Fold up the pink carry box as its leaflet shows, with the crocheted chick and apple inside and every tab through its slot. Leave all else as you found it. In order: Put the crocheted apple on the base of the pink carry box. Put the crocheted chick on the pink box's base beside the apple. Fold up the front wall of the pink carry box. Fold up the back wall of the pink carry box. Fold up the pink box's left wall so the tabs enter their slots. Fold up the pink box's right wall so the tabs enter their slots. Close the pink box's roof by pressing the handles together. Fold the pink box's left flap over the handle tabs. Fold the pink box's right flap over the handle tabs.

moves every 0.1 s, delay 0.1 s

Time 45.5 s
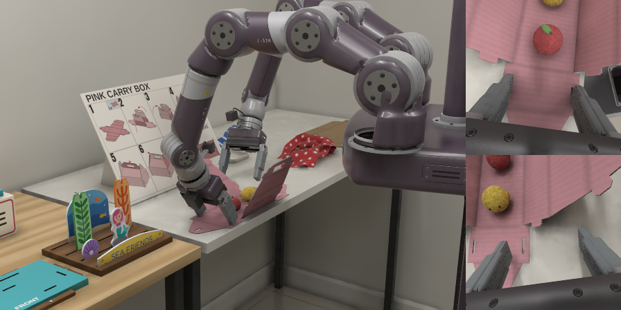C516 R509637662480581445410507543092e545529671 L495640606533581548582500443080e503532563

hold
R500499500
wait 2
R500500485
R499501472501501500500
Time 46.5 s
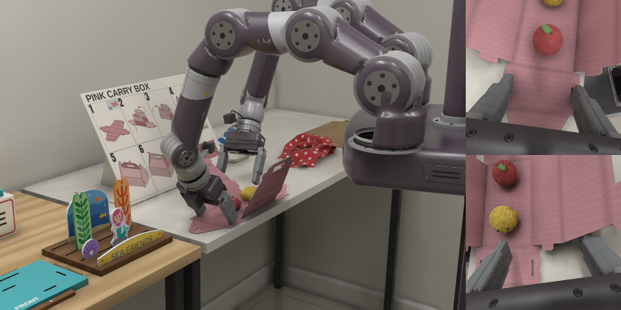C516 R507636653480582446410506543092e542526666 L495640606533581548582500443080e503532563

R521477488497494504500
R524481486497493505500
R525487485497491507500
R527495485496489509500
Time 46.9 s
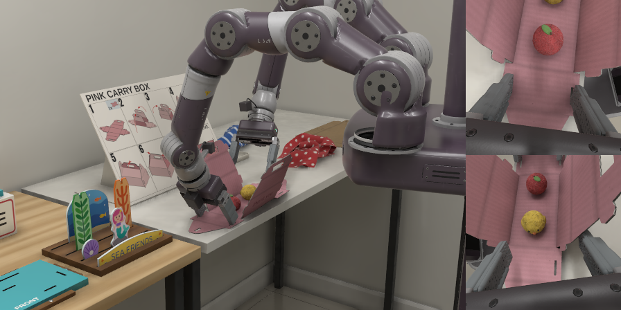C516 R517627647479578441406501535092e547518666 L495640606533581548582500443080e503532563

R527504487497490510500
R524511488498493511500
R519511489499499510500
R513509489499505507500
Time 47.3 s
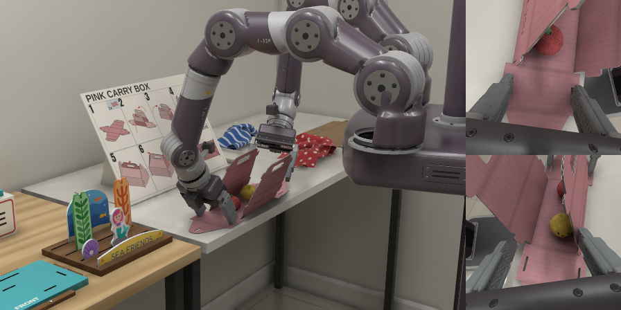C516 R528630641472572436404485525092e553520670 L495640606533581548582500443080e503532563

R505505489499511503500
R499501491499515500500
R494501497499516498500
R489504503497515496500
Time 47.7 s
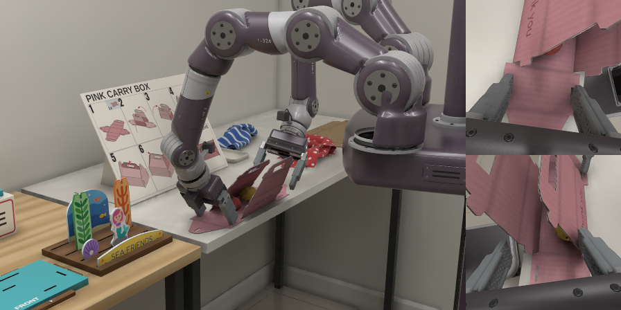C516 R528631638459570442411484544092e555522670 L495640606533581548582500443080e503532563

R484508510494512492500
R483511515492508490500
R488510514494504493500
R496508509496501498500
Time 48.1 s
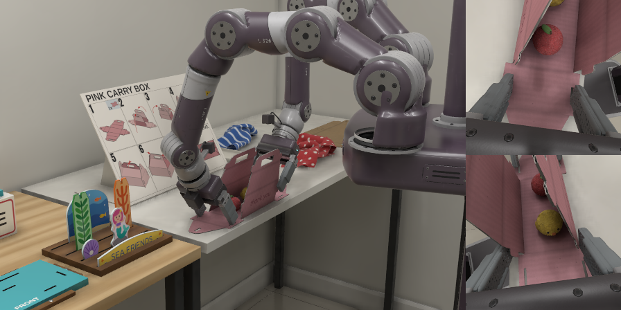C516 R522635643459569441417498555092e552525671 L495640606533581548583500443080e503532563

R500509504498500500500
R501511501 L502505500498499501512
R501508500 L498500496494498504500
L495495491489497507500
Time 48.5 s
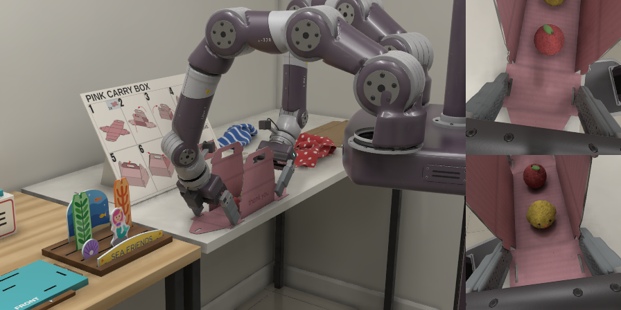C516 R522640645459568439417500556092e552531674 L494640605531583546583500444092e504532564

L493493489487498508500
L494496490486499509500
L495500490486500509500
L495501490486500509500
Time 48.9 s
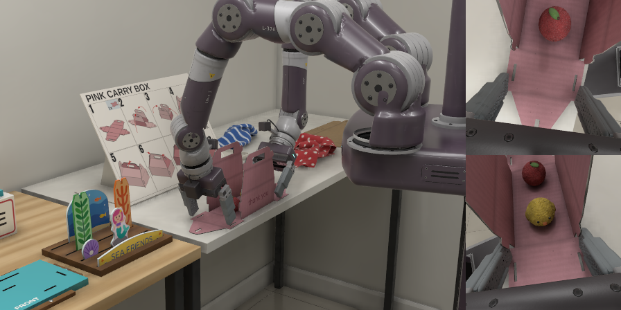C516 R522640645459568439417500556092e552531674 L491639601518595528584500446092e508524568

L495501489486500509500
L495501489486500509500
R500503499e496504503 L495501490486500508500e505499508
R500507499 L495501490487500508500e508501512
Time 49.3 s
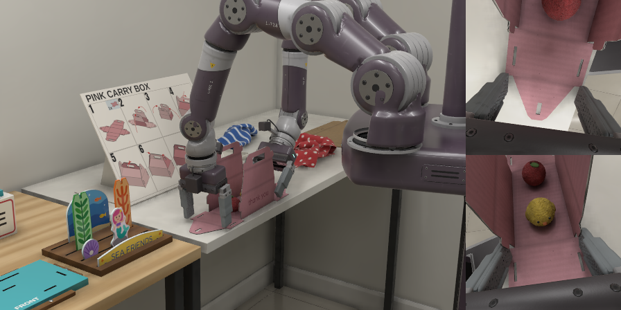C516 R522640645460568439417500555092e551532675 L488640596505600508584500446092e512522573

R500506499 L496500494492500506500
hold
hold
hold
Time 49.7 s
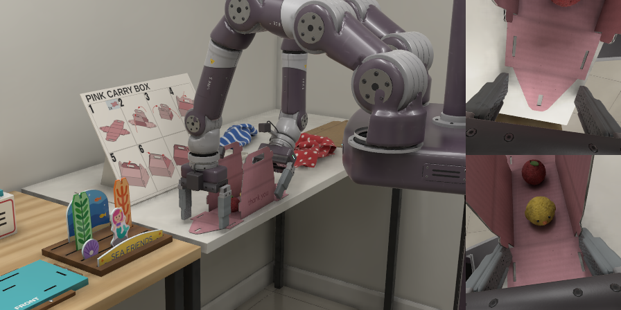C516 R522641645459567438417501555092e551533675 L487640595500600501584500446092e513522575

hold
hold
L500499501
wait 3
L500505498
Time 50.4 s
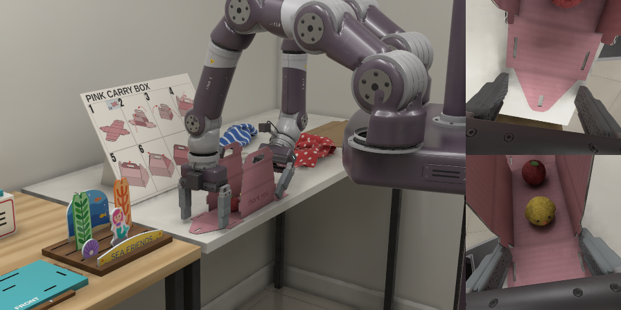C516 R522641645459567438417501555092e551533675 L487640595500600501584500446092e513522575

L500509497
L500508497
L500505498
hold
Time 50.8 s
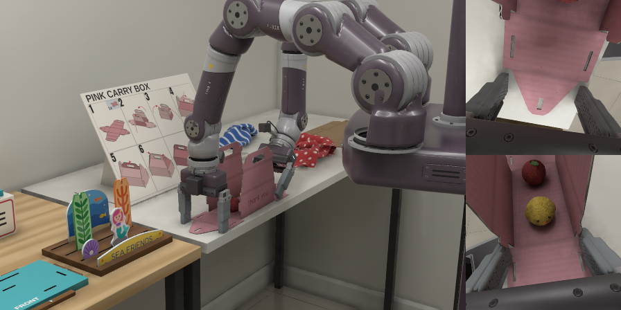C516 R522641645459567438417501555092e551533675 L487643595500600501584500446091e512524575

L501502499499501500493
hold
L501502499500500499493
L501502499500500499493
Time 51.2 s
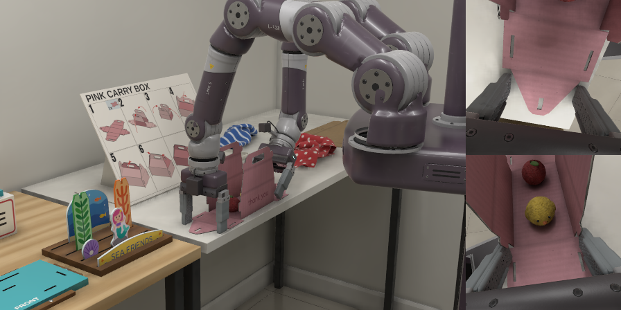C516 R522641645459567438417501555092e551533675 L487643595499600500584501446085e512524575

L501502499500500500493
hold
L501501499500500499493
L501496500500500499504
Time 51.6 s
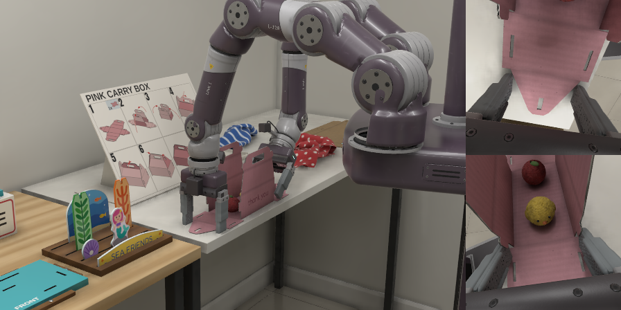C516 R522641645459567438417501556092e551533675 L487643595500600500584501446081e512524575

L502489501
L503481503504500497500
L505477507508500495500
L508477511509500494500
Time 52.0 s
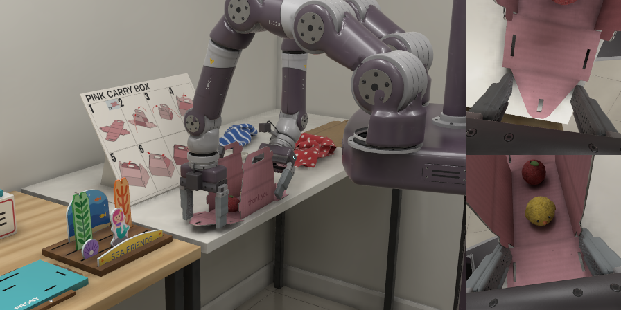C516 R522641645459568438417501556092e551533676 L488637595503600505584500446080e513518572

L510479514510500494504
L512483518510500494500
L513488520509500494504
L511494518507500495504
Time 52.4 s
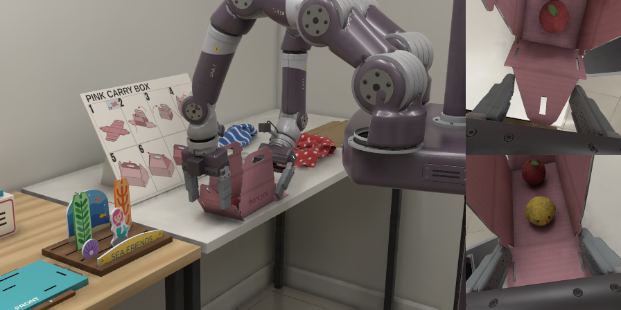C516 R522641645459568438417501555092e551533675 L492629602511598518584501446072e515514570

L509499514506500496508
L507504510
L506506508501500499510
L505504506500500500500
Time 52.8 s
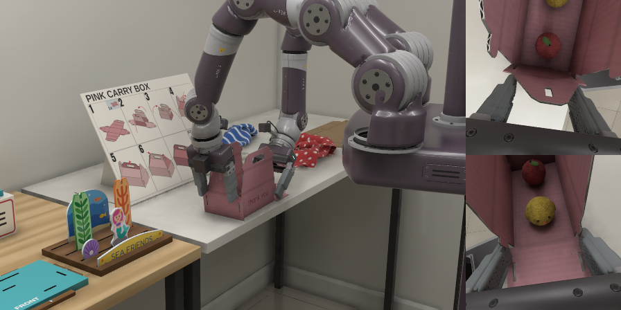C516 R522641645459568438417501555092e551533675 L495629607516596524584500446070e515515571

L503503504499500501500
L502505502
L501507500
L501507500
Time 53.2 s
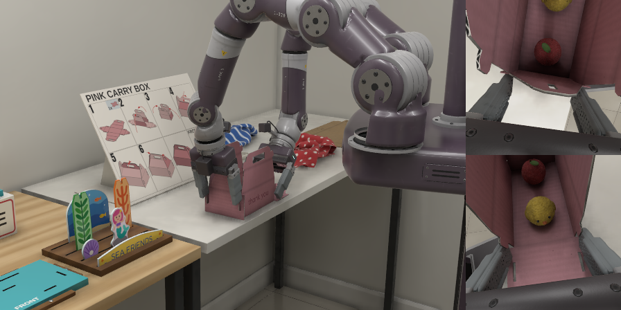C516 R522641645459567438417501555092e551533676 L496631609515596523584500446080e516517573

L501507500
hold
hold
R501500499
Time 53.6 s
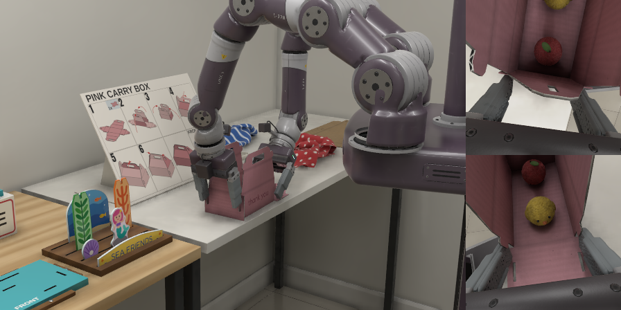C516 R522641645459568439417501555092e551533675 L496632609515596524584500446080e515518573

R502496500
R506492507504500498500
R511491515507500496500
R511495515510500494500
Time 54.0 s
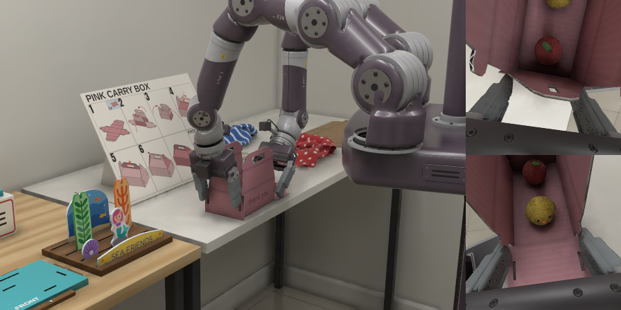C516 R524639647461571441417500556092e553528675 L496633609515596524584500446080e515518573

R507500512513500492500
R505502508514500491500 L501505498
R505502507514500491500
R506502507514500491500
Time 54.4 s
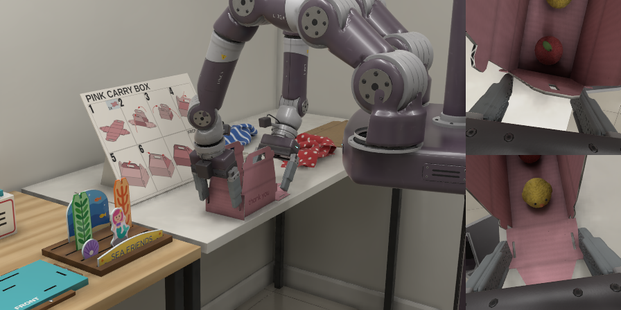C516 R527639652469583454417500556092e552522672 L496633609515596524584500446080e515518573

R506502508514500491500
R506501508514500491500
R506501508514500490500
R506501508514500490500
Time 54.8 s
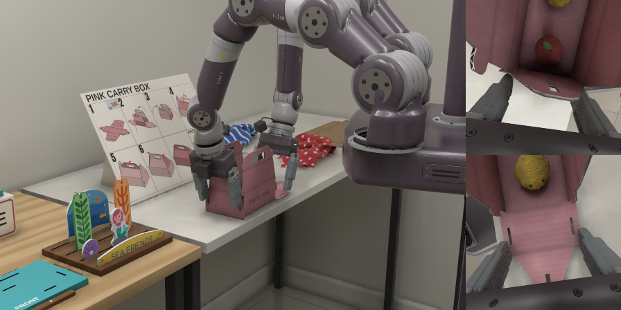C516 R529640656481594472417500556092e549517665 L496633609515596524584500446080e515518573

R506502507514500491500
R505501507514500491500
R505500507513500492500
R504500505508500495500
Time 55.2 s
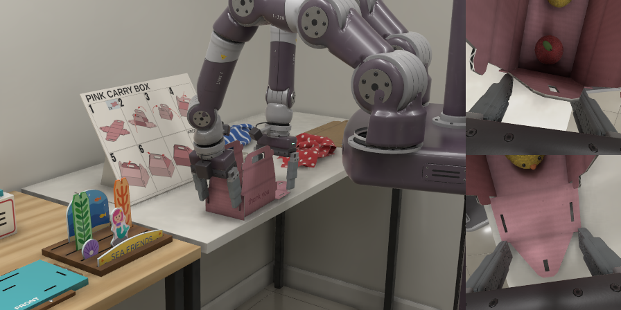C516 R532641659495600493417500556092e543514658 L496633609515596524584500446080e515518573

R502500501503500498500
hold
hold
hold
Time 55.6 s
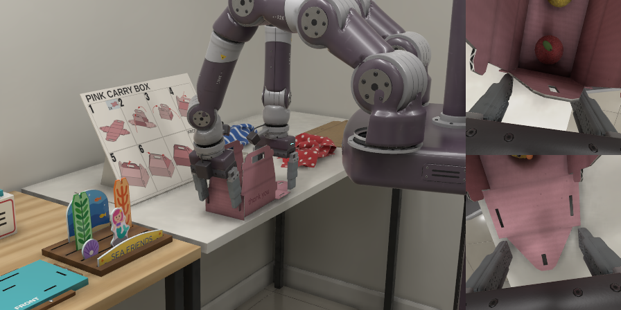C516 R533641661500600500417500556092e540514656 L496633609515596524584500446080e515518573

hold
hold
R502500499
hold
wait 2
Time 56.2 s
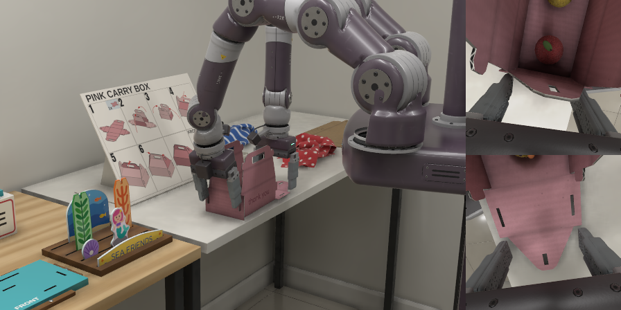C516 R533641661500600500417500556092e541514656 L496633609515596524584500446080e515518573

R503502501500501500500
R506505502
R505505501500501500500
R503504500
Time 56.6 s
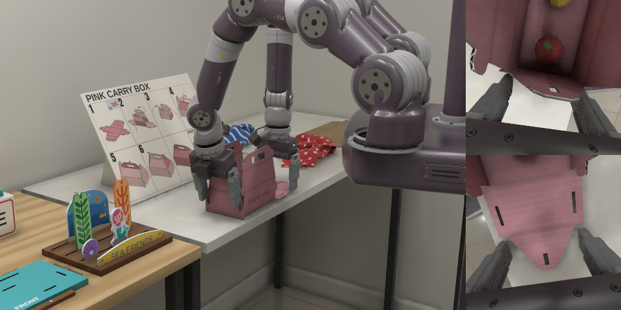C516 R534642661500600500417500556092e542515657 L496633609515596524584500446080e515518573

hold
hold
hold
R500499499500500500493
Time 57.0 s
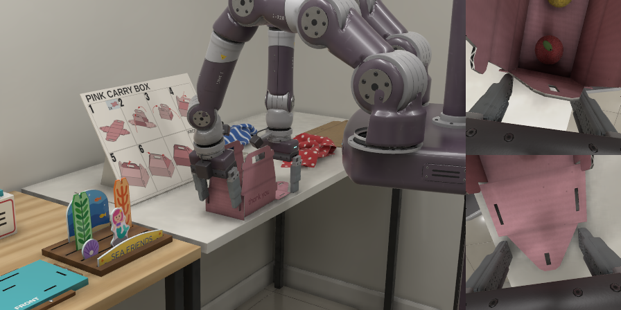C516 R535643661500600500418500557092e542516657 L496633609515596524584500446080e515518573

hold
R501500499500500500493
R501500499500500500493
R500499499500500500493
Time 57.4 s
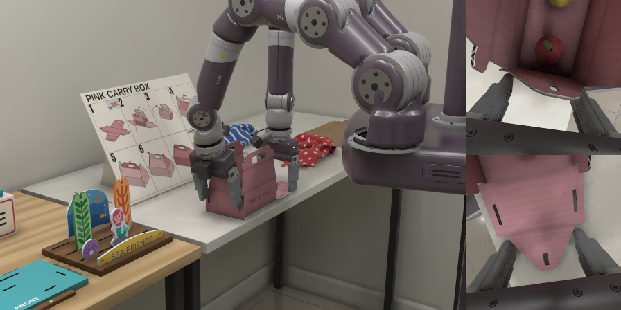C516 R535643661500600500418500557081e542516657 L496633609516596524584500446080e515518573

hold
R500496499500500500493
R500491498500500500504
R498484496498500502500
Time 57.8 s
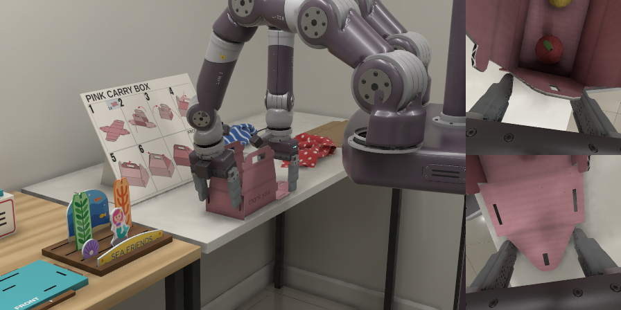C516 R535642662500600500418500557079e542514657 L496633609516596524584499446080e515518573

R496479493494500505500
R494477490491500506500
R492478487491500507504
R490482484491500507504
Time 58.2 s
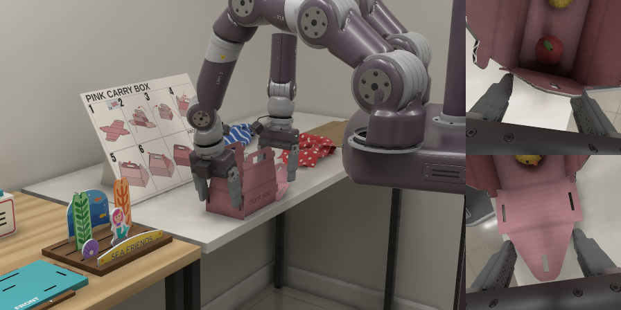C516 R533635659495600492418500557078e545508657 L496633609516596524584499446080e515518574

R488485482491499506504
R488490482492499505504
R492496486495500504504
R497499494498500502504
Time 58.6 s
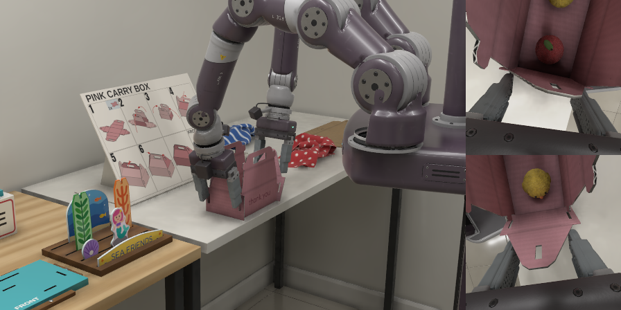C516 R528628652486597480418500557066e548504656 L496633609516596523584499446080e515518574

R500499498499500500504
R500499499499500500504
R500499499500500500504
R501499500500500500504
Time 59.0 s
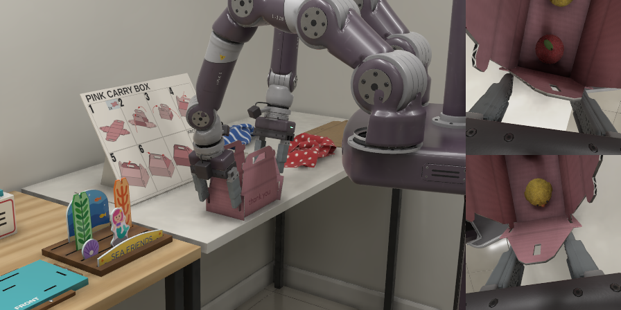C516 R527628651485596478418500557052e548504656 L496633609516596523584499446080e515518573

R501500500500500500504
R500500499500500500504
R500499499501500500504
R501499499501500500504
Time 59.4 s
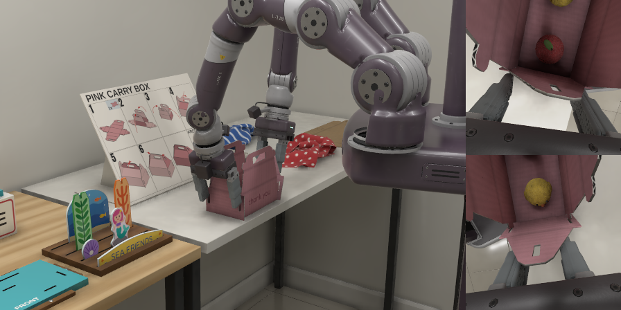C516 R527628651485596478418501557042e548504656 L496633609516596523584499446080e515518574

R501499499500500501504
R500499499500500500504
R501500499500500500504 L501499499500500500500
R501500499500500500504
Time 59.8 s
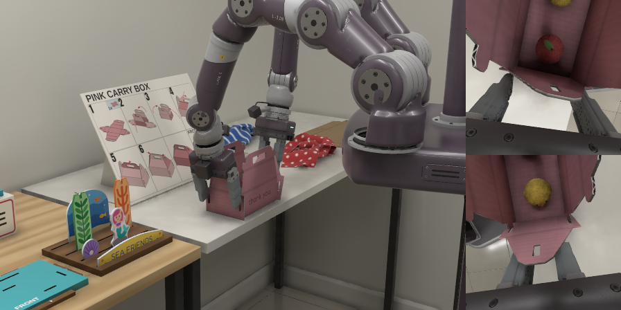C516 R527628651485596478418500557028e548504656 L496633609516596523584499446080e515518573

R501499499500500500504
R501499499500500500504 L500500499
R501499499500500500504
R501499499500500500504
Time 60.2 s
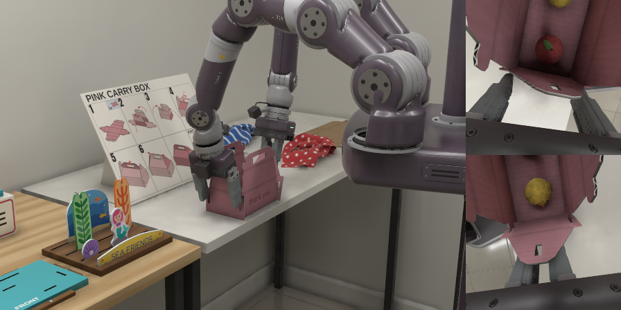C516 R527628651485596478418500557016e548504656 L496633609517596523584499446080e515518573

R501500499500500500504
R500500499500500500540
R499499497500500501540 L501502500
R497498494499500502540 L501504499
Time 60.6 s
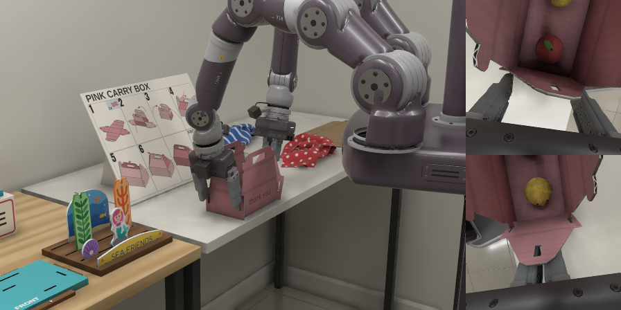C516 R527628651485596478418500557027e548504656 L496633609517596523584499446080e515518573

R496501493498500501527 L500505499
R495505493499500500529
R496505493
R497502495501500500514 L501504500
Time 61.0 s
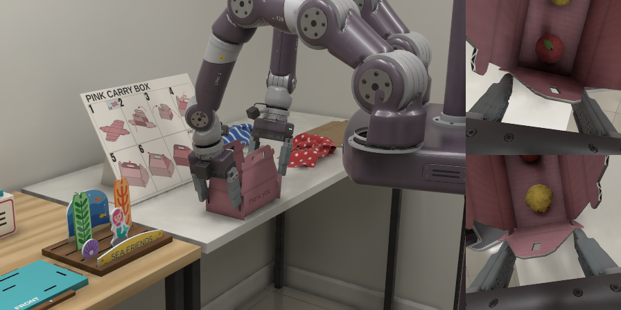C516 R526629648484596476418500557080e547505655 L496633609517596523584498446080e514519573

R498492497497500503500
R500479498490500507500
R497472493486500509500
R490471484485500510500
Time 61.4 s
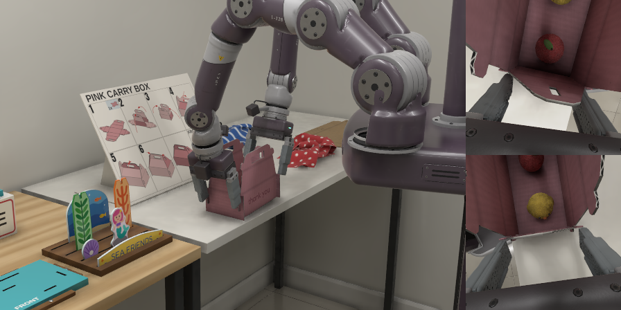C516 R524624647477592468418500557094e551502657 L496633609517596524584498446080e514519573

R483475474488499508500
R478481467491499506500
R483489474494500504500
R494495488
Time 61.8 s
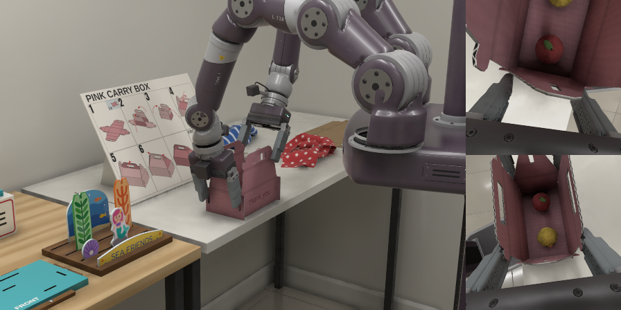C516 R517615636468583454418500557094e550500652 L496633609517596524584498446080e514519573

hold
R501499500
hold
hold
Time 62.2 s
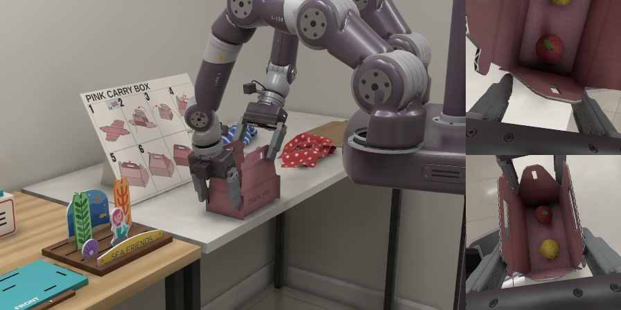C516 R516614635467582453418500557094e550499652 L496633609517596523584498446080e514519573

hold
L501499500500502502500
L501495500500504503500
L502496501500504503500
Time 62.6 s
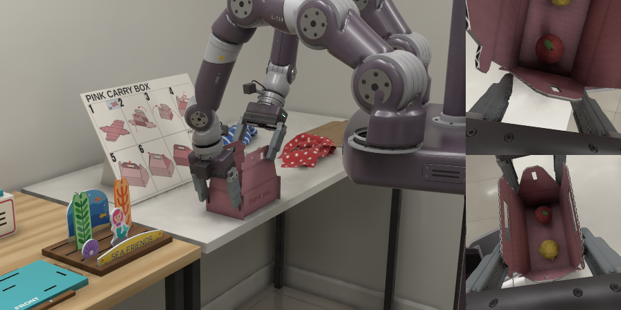C516 R516614635467582453418500557094e550499652 L496633609517596523584498445080e514519574

L503499502
R502500498500501500500 L502503501
R502501498500502500481 L501506500
R501503498 L501506499
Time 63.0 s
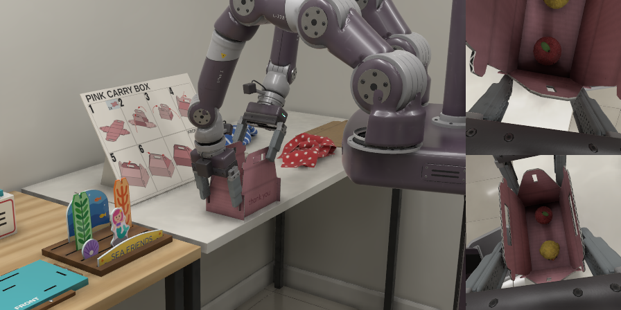C516 R516614634467582453418500558094e550499652 L497632610515596522581501442080e516518574

R500504499500501500460
R500505499
R500504500500500500490
R500505499500500500490
